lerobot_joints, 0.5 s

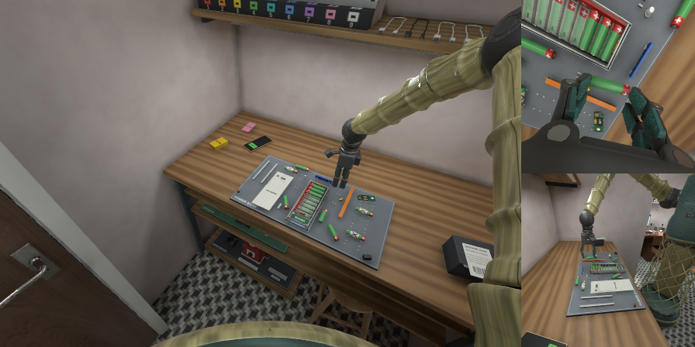R joints 119 26 12 87 -40 -38 -49, 815 -382 97, 0 -1 -100, 90 -43 0, 64. Torso joints 794. Base. Camera 133 -7 797, 72 -5 -69, -7 -100 0
{"j1.pos": 118.9, "j2.pos": 25.9, "j3.pos": 12.1, "j4.pos": 86.6, "j5.pos": -39.6, "j6.pos": -38.3, "j7.pos": -49.1, "grip.pos": 57, "t1.pos": 793.6, "forward.pos": 0.0, "left.pos": 0.0, "turn_left.pos": 0.0}

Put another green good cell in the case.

{"j1.pos": 118.2, "j2.pos": 27.9, "j3.pos": 18.5, "j4.pos": 89.7, "j5.pos": -49.5, "j6.pos": -40.0, "j7.pos": -71.4, "grip.pos": 47, "t1.pos": 793.9, "forward.pos": 0.0, "left.pos": 0.0, "turn_left.pos": 0.0}
